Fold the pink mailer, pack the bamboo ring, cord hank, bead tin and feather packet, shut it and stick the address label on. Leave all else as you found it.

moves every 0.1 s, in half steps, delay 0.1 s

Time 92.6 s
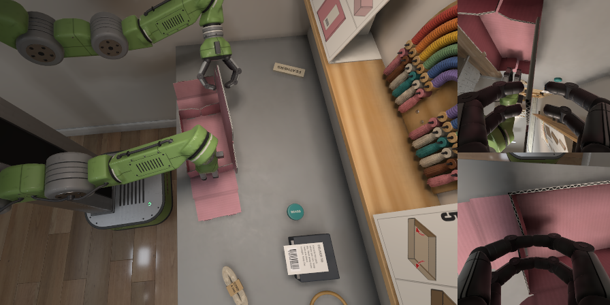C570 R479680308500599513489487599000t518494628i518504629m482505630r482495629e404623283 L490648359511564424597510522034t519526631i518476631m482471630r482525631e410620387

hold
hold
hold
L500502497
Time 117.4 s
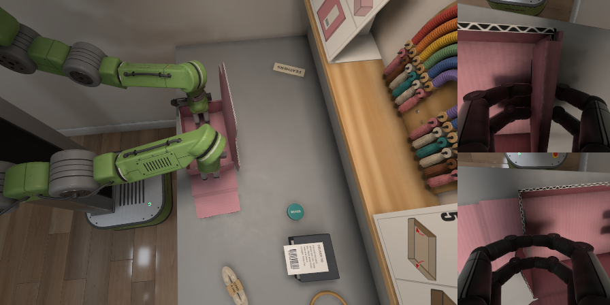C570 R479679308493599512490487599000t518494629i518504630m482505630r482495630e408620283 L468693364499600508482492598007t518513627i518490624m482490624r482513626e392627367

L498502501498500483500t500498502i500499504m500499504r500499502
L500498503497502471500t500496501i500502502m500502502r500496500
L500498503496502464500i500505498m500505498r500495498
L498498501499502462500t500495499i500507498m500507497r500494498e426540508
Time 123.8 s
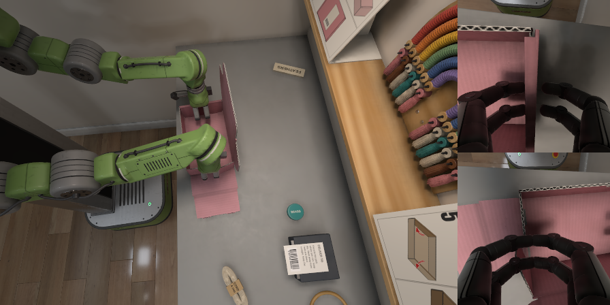C570 R479679308492599512490487599000t518494629i518504630m482505630r482495630e408621283 L469689365500600500483500599018t518517630i518483630m482483630r482516630e392626370

Lt500500499i500502499m500502499r500498499
L500500500t500496497i500509495m500509495r500491495
Lt500492495i500515491m500515491r500485491
Lt500492495r500487492
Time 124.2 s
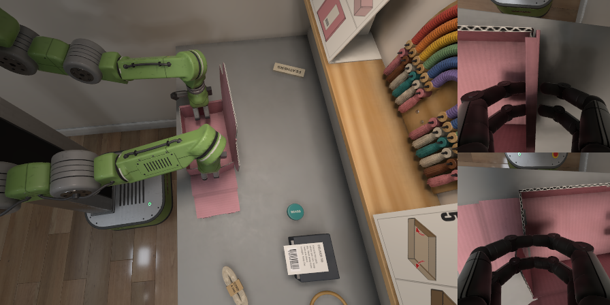C570 R479679307492599512490487599000t518494629i518504630m482505630r482495630e408621283 L469689365500600500483500599010t518514629i518488629m482488628r482511628e392626370

Lt500494498i500511495m500511495r500489495
Lt500491496i500517490m500517490r500482490
Lt500490495i500518489m500519489r500481489
R497490500t500510493i500482487m500481486r500519486 Li500519488m500519488r500481488
R497470500t500498499i500499496m500498495r500502495 Li500519487m500519487r500481487
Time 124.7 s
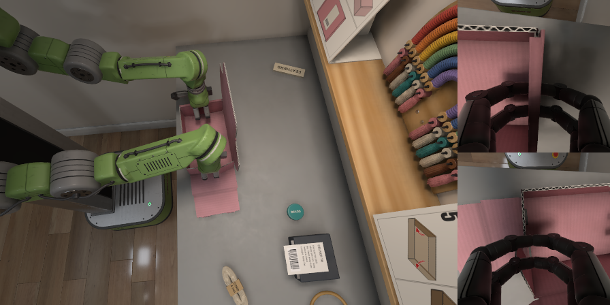C570 R479679308492599512490487599000t518494629i518504630m482505630r482495630e408621283 L469689365500600500483500599005t518510628i518490629m482489629r482510629e392626370

R498448489503500500500t500481501i500519500m500518500r500482500 Lt501490493
R501434470508498501500t500480502i500526501m500524501r500476501
R504442446514498501500t500480503i500524502m500523502r500477502
R509464424518498500500t500489502r500486501
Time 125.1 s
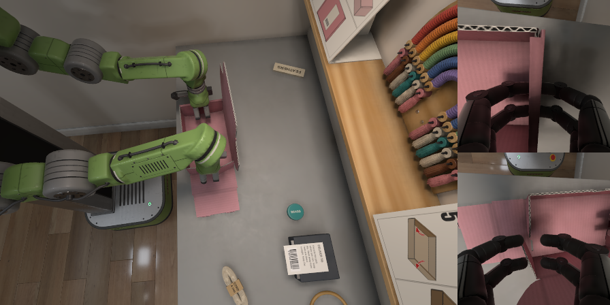C570 R479667302492598518489482598034t518475631i518525630m482525631r482475630e408615280 L469689365500600500483500599005t519510628i518490629m482490629r482510629e392626370

R511484409521498500500
R512490403523498499500
R511492406523498499500
R510494407520498499500t500501499
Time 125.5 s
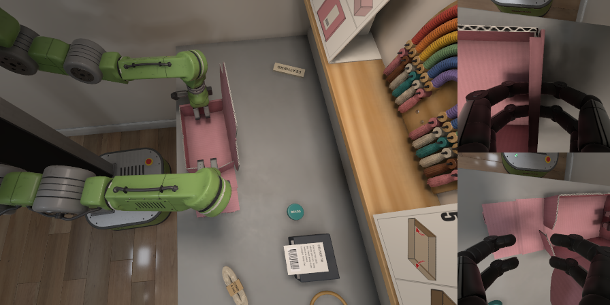C570 R482665283492594533488466593045t518469632i518530630m482530631r482470630e410613270 L469689365500600500483500599005t519510628i518490629m482490629r482511629e392626370

R508512420520498499500 L497498503497500500500
R505544441520498499500 L497498503493500498500
R501572467518498500500 L498498504489500496500
R501584492513500500500 L498498504487500498500
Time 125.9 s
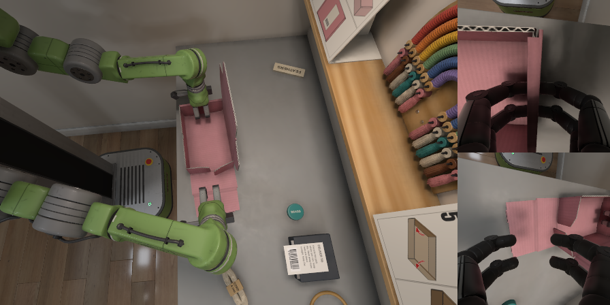C570 R484672271491588547486452587044t518470631i518530630m482530631r482469630e414616261 L469689365501600496483504599005t519510628i518490629m482489629r482510629e391626371

R498578504506500498500 L497498505487500498500
R498558507 L497498505486500499500
R497534505 L497498505485500497500
L497498505486500496500
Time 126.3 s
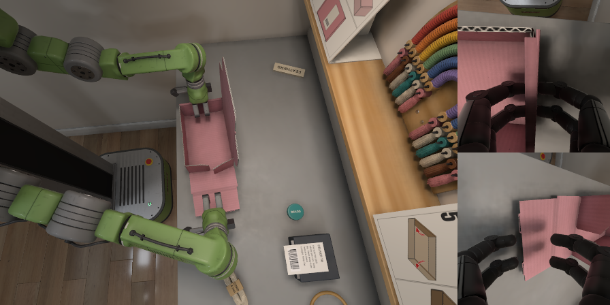C570 R484685271492586550486450585044t518470631i518530630m482530631r482469630e415622261 L469689366502599486483514598005t519510628i518489629m482489629r482510629e390627373

R493502514 L497498503490500498500
R492500533
R491500548 L498498501497500500500
R490494550
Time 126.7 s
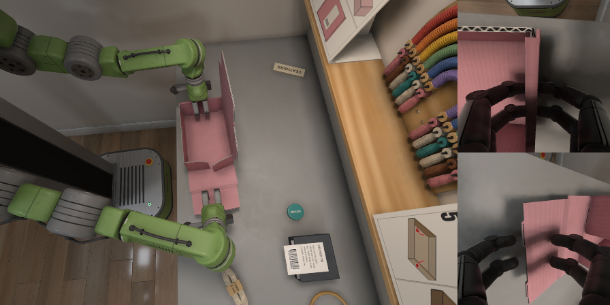C570 R483686277492587549486450586044t518470631i518530630m482530631r482469630e413624263 L469689366503598482483518597005t519510628i518489629m482489629r482510629e390627374

R491486539 L498498501503500500500
R494480524 L499498498508500501500
R497482508 L499498496514500501500
L498498494517500501500
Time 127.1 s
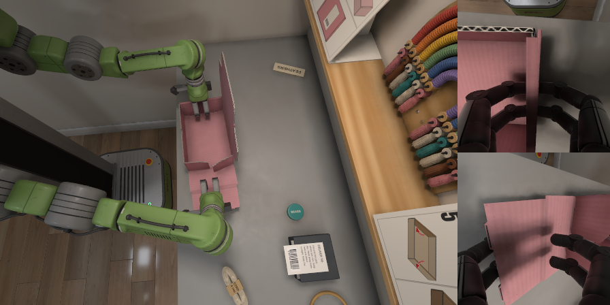C570 R482683282492587549486451586044t518470631i518530630m482530631r482469631e411623266 L469689366502599488483512598005t519510628i518490629m482490629r482510629e390627372

L499498493517500501500
L499500496515500503500
L497500497513500502500
Rr500501500 L499498498
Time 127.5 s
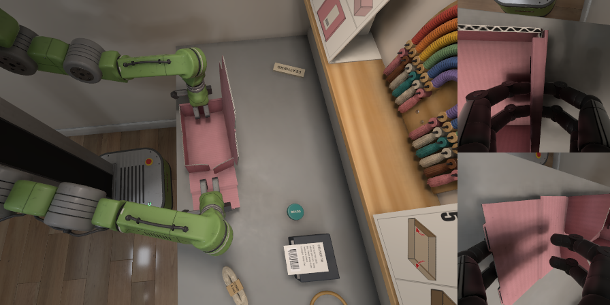C570 R482683282492587549486450586044t518470631i518530630m482530631r482469631e411623266 L469689365500600498483502599005t519511629i518490629m482490629r482511629e392626370

L497498500503500500500
hold
hold
hold
R496478511
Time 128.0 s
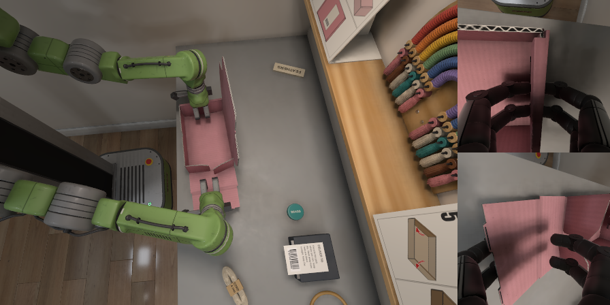C570 R482683282492587549486450585044t518470631i518530630m482530631r482469631e411623266 L469689365500600499483501599005t519511629i518490629m482490629r482511629e392626370

R494460521500502500500
R492448531 L498498501t499490494i501518488m501518487r501480486
R490444538497500500500
R489444546494500500500t500500499
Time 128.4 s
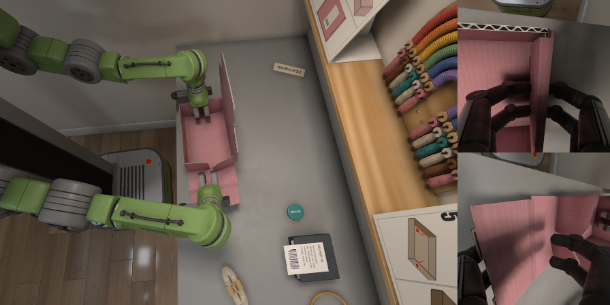C570 R481674287493587548486451586045t518469631i518530630m482530631r482469631e409619268 L469689365500600499483501599005t518511629i518490628m482490628r482511629e392626370

R490450553492500499500
R488458560492500499500t500501500i500497499m500497499r500504499
R489464564492498499500t500504500i500494498m500494498r500507498 Lt500489492i501517488m501518488r501479485
R488472569492498499500i500493498m500493498r500509498 Li501517489m501517489r501479485
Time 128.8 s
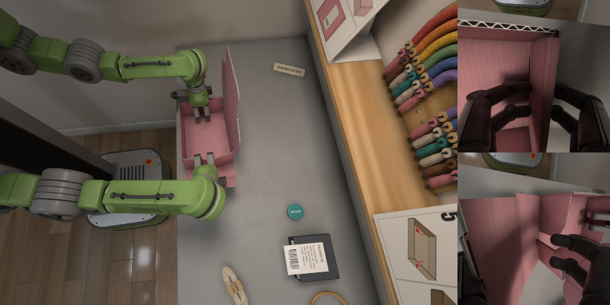C570 R479665298494590543486457589042t518469631i518528630m482528630r482470630e406616273 L469689365500600499483501599005t518512630i518490628m482490628r482511630e392626370

R487478571492500499500t500505499i500494499m500493499r500508498
R486486573493500498500i500497500m500497500e495504528 Le503498497
R486494570496500498500t500498500i500506502m500506502r500496501
R487506564497500500500t500496501i500508502m500508502r500494501
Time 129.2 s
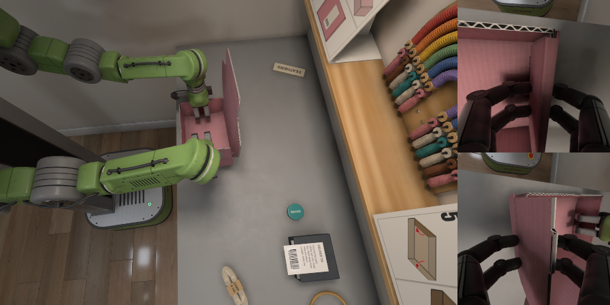C570 R477662313494593538485462591034t518473630i518524629m482524629r482474630e404616279 L469689365500600499483501599005t518512629i518490628m482490628r482511630e392626370

R490516559r500493501 Li501517489m501517489r501479484
R489528554
R489540552r500503500 Lr500479486
R491546548t500512499r500508499
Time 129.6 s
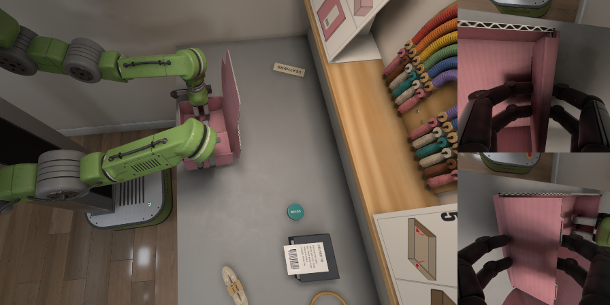C570 R476666321495594534485465593058t518456632i518531631m482530631r482457632e404617283 L469689367500600500483500599005t518514630i518493628m482493628r482514630e392626370

R491548542t500518498r500514499
R491542539t500523497r500520498
R492536533t500525496r500522497
R495524510t500503500r500511498 Li500515488m500516488
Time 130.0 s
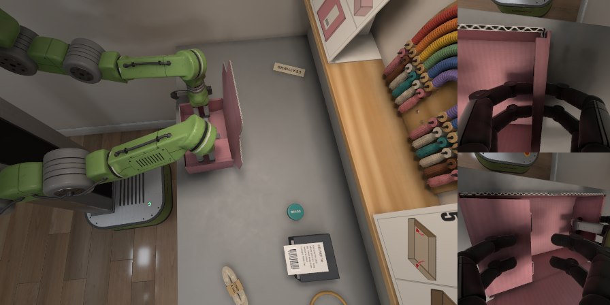C570 R475674327494593536485464592039t518475630i518531631m482531631r482472630e404621284 L469689365500600499483501599005t518513630i518493628m482492628r482513630e392626370

R497512497t500502501i500497500m500497500r500505500
R503480466t500499501i500495500m500495500
R508448435i500495500m500495500
R511430417i500495500m500495500r500499501
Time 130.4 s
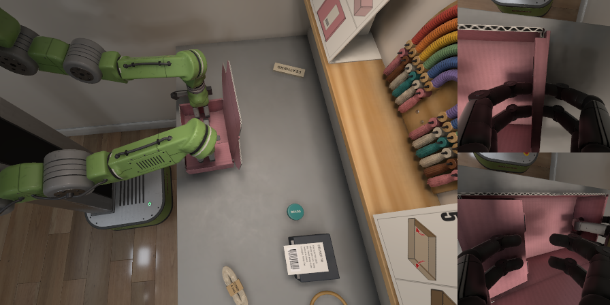C570 R475670322495593537485463592034t518477630i518527631m482527631r482477630e404620282 L469689365500600499483501599005t518513630i518492628m482492628r482513630e392626370

R511434411t500501499i500497498m500497498r500504499
R513448405t500504498i500493497m500493497r500508497
R515468398t500506498i500491496m500491496r500511496
R517486391507500502500t500498501i500500501m500501501r500497501
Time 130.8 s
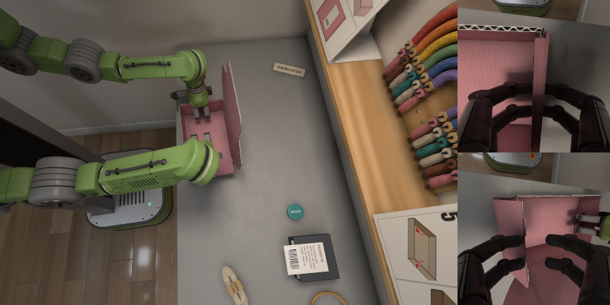C570 R478660303495593538485462591024t518480629i518520628m482520628r482483628e405614276 L469689365500600500483501599005t518513630i518492628m482492628r482513630e392626370

R516502389515500503500t500496502r500493503
R514524393521500503500i500505503
R513546405524500503500
R509572437524500503500
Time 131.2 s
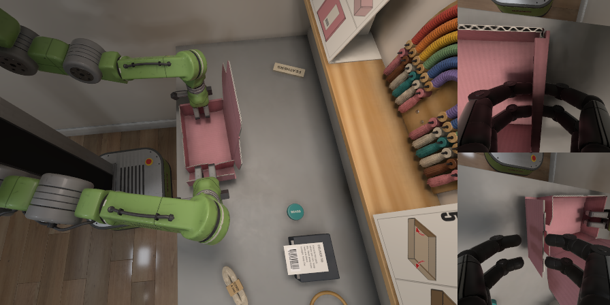C570 R482664281492586550486449585031t518476630i518523630m482524630r482477630e411613265 L469689365500600500483500599005t518513630i518492628m482492628r482513630e392626370

R504592470524500503500
R497604505524500503500
R494598524523500502500
R493562522
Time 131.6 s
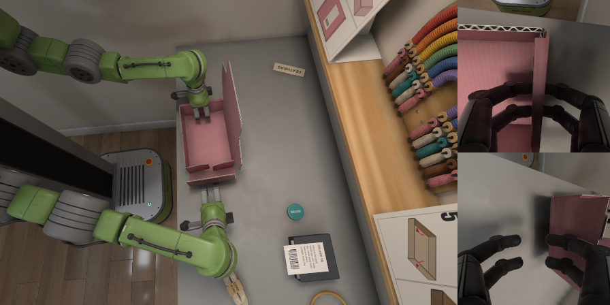C570 R482683280489575565488434574031t518476631i518524630m482524630r482476631e416622260 L469689365500600500483500599005t518513630i518492628m482492628r482513630e392626370

R495522510504502499500
hold
hold
hold
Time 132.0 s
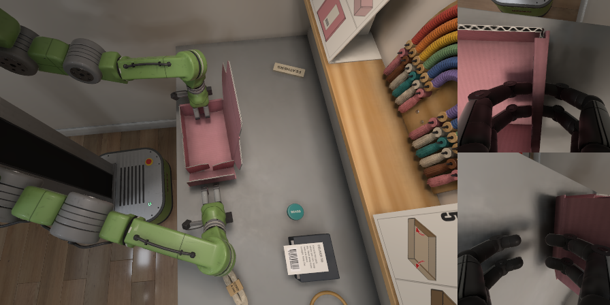C570 R482686281490574567488433573031t518476631i518524630m482524630r482476631e415624260 L469689365500600500483500599005t518513630i518492628m482492628r482513630e392626370

hold
R498500504
hold
hold
hold
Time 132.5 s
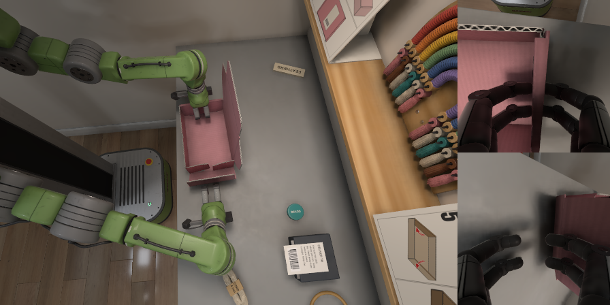C570 R482687281490574567488433573031t518476631i518524630m482524630r482476631e415624260 L469689365500600500483500599005t518513630i518492628m482492628r482513630e392626370

R495478525506500500500
R493462551511498501500
R489460564513498502500
R486468567514500504500
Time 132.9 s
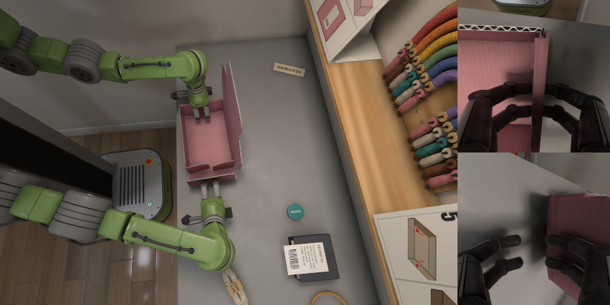C570 R481682288489571570488429570031t518476631i518524630m482524630r482476631e414622263 L469689365500600500483500599005t518513630i518492628m482492628r482513630e392626370

R485474566513500502500e487508522 Le503498500
R488476563
R488482563500500500500
R488488566493500498500
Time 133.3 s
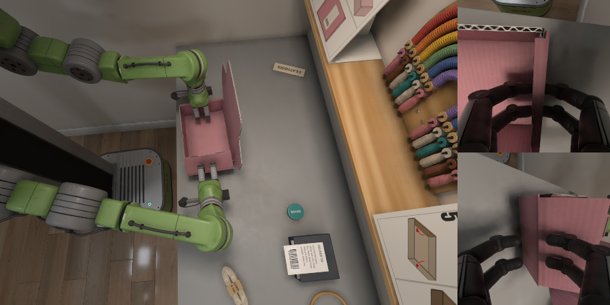C570 R479677301488566574489425565031t518476631i518523630m482524630r482476631e410624268 L469689365500600500483500599005t518513630i518492628m482492628r482513630e392625370

R487498553482500497500
R492504536472500495500
R496508520466500495500i500502501
R498510513464500494500
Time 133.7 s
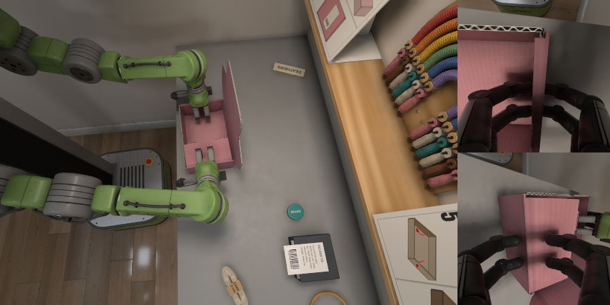C570 R477677310490577563487436576031t518476630i518523630m482524630r482476631e406624273 L469689365500600500483500599005t518513630i518492628m482492628r482513630e392625370

R496514511464500494500
R495518510466500495500
R495522507465500493500r500501500
R497524503464500494500i500501502m500500501
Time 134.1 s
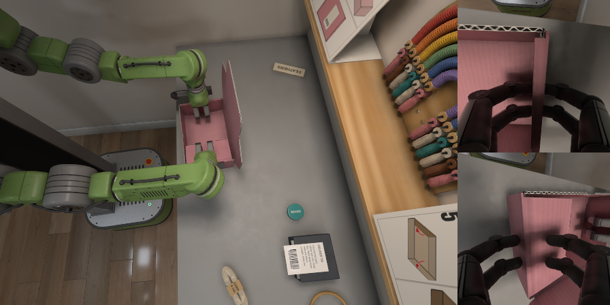C570 R477679311493591542485458589033t518475630i518524630m482524630r482475631e404624278 L469689365500600500483500599005t518513630i518492628m482492628r482513630e392625370

R499522498464500494500t500502500
R499520493465500496500
R500518484466500495500r500501500
R500516479469500495500i500499500
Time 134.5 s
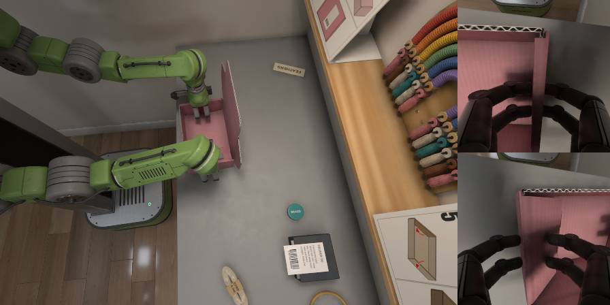C570 R478683310497598518484482597033t518477630i518526632m482525630r482476631e404625282 L469689365500600499483501599005t518513630i518492628m482492628r482513630e392625370

R499512480473500497500i500498499
R498508483479500497500t500502500m500499500r500503500 Lt501488493i500517488m500517487r500479486
R501504492487500498500t500501500i500495498m500496499r500503499
R502500499t500502499i500493497m500494498r500505498
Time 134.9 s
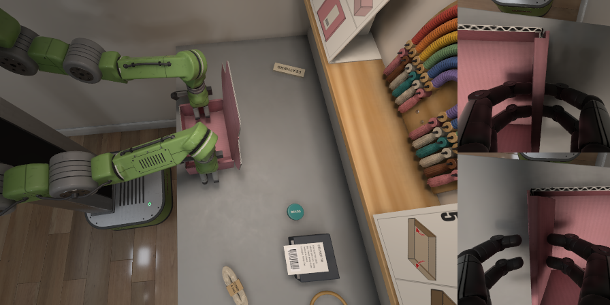C570 R478685306500600502484498599032t518478630i518526631m482525631r482478630e403626284 L469689365500600500483501599005t518513630i518492628m482492628r482513630e392625370

R503498503497500500500i500493497m500494498
R501496502t500502499i500494498m500494498r500504499
R500496503t500502499i500495498
Rt500502500i500495499
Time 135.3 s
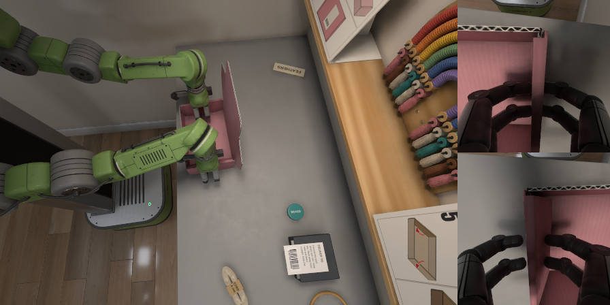C570 R479685307500600500484500599025t518480629i518521630m482521630r482482629e404625285 L469689365500600499483501599005t519512630i518492628m482492628r482513630e392625370

R500498500t500502500i500495499m500496499r500502500
Rt500502500m500496499
Rm500496499
R499498498i500495498r500503499
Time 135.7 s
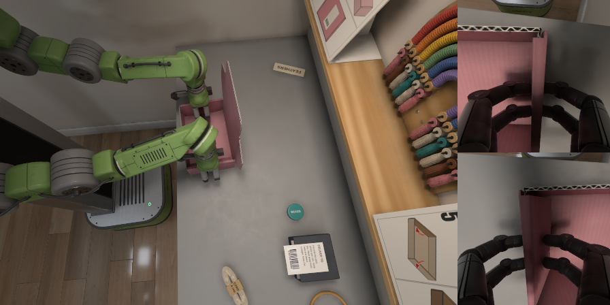C570 R479685307500600500484500599021t518482629i518519630m482519629r482483629e404625285 L469689365500600499483501599005t519512630i518492628m482492628r482513630e392625370

Rt500502500i500495498m500495499
Rt500504499i500493497m500493497r500506498
Rt500504499i500492497m500492497r500507498
Rt500505498i500492497m500492497r500508497
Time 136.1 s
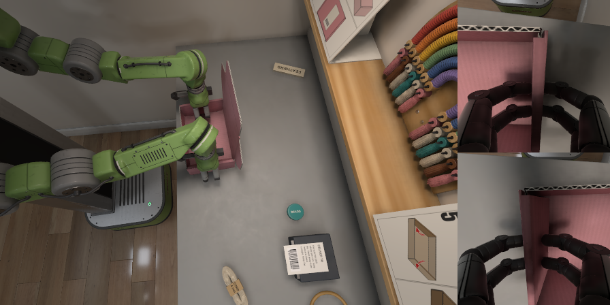C570 R479685307500600500484500599016t518484629i518517629m482517629r482485629e404625285 L469689365500600500483500599005t519512630i518492628m482492628r482513630e392625370

Ri500492497m500492497
Rt500504498i500491496m500491496r500508496
Rt500505498i500490496r500509496
Ri500490495m500490495r500510495
Rt500506497i500489495m500489495
Ri500488494m500488494r500511494
Rt500506496i500487493
Rt500507496i500486493m500487493r500513493 Lt499489493i501517487m501518486r501479486
Rt500505497i500489495m500489495r500510495
Rt500502499i500496498m500496498r500504498
Rt500501500i500498500m500498500r500502500
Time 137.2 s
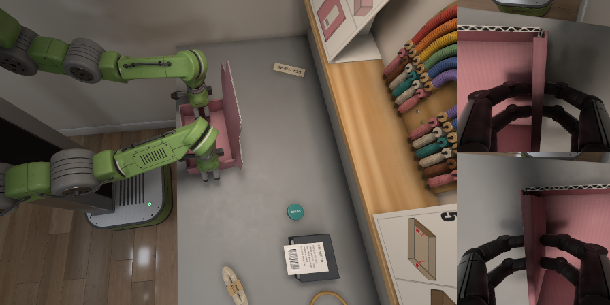C570 R479684307500600500484500599015t518485630i518516630m482516630r482485629e404625285 L469689365500600500483500599005t518512630i518492628m482492628r482513630e392625370

Rt500507497i500489495m500489495r500511495
R498500501t500513493i500481489m500481489r500518489
Rt500514492i500478486m500478486r500521487
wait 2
Ri500479487m500479487
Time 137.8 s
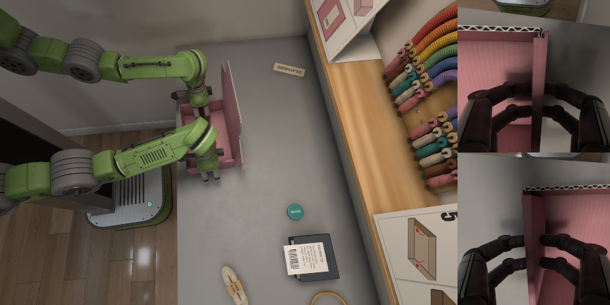C570 R479685307500600500483500599011t518487629i518514629m482514629r482487629e405625285 L469689365500600500483500599005t518512630i518492628m482492628r482513630e392625370

Ri500483489m500483489
Ri500486492m500486492
hold
hold
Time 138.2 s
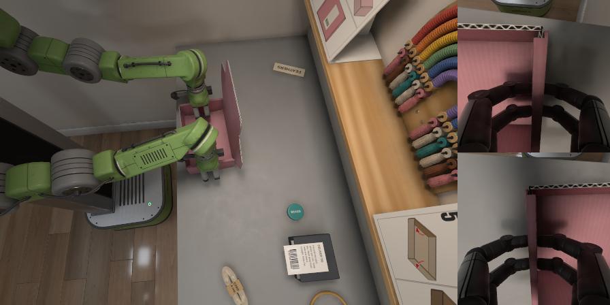C570 R479685307500600500484500599004t518489629i518510627m482510627r482489628e405625285 L469689365500600500483500599005t518513630i518492628m482492628r482513630e392625370

R498504501
R498510501
R497518503
R497524503
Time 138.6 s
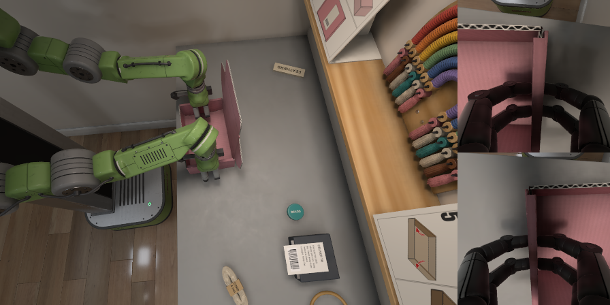C570 R479685307501600500483500599005t518489628i518510627m482511627r482489628e405625285 L469689365500600500483500598005t518512630i518492628m482492628r482513630e392625370

R497530503i500485491m500484491r500517489
R497536503
hold
hold
